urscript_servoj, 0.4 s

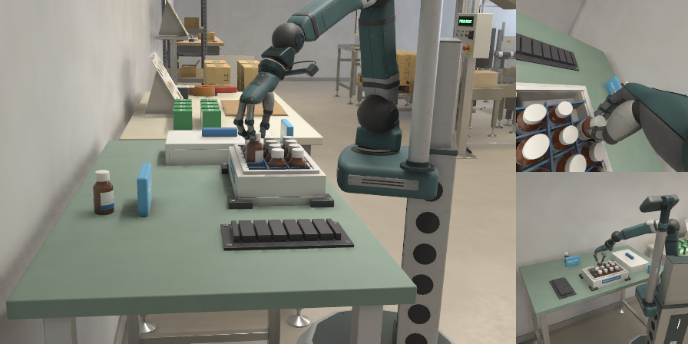R joints -59 2 113 27 -1, 303 439 134, 1 0 -100, 50 87 0, 20, tips 15 28 124, 22 62 126, 4 64 125. Torso joints 492. Base. Camera -35 1716 393, 24 -94 -26, -97 -26 2
servoj([-1.0352, 0.0427, 1.9802, 0.4681, -0.0220])
rq_move(202)
set_thumb([0.015, 0.028, 0.124])
set_index([0.022, 0.062, 0.126])
set_middle([0.004, 0.064, 0.125])
set_torso([0.492])
set_base([0.000, 0.000, 0.0000])

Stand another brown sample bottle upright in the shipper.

servoj([-1.0349, 0.0738, 2.0300, 0.3863, -0.0222])
rq_move(241)
set_thumb([0.016, 0.039, 0.122])
set_index([0.021, 0.054, 0.123])
set_middle([0.004, 0.061, 0.124])
set_base([0.000, 0.000, -0.0001])
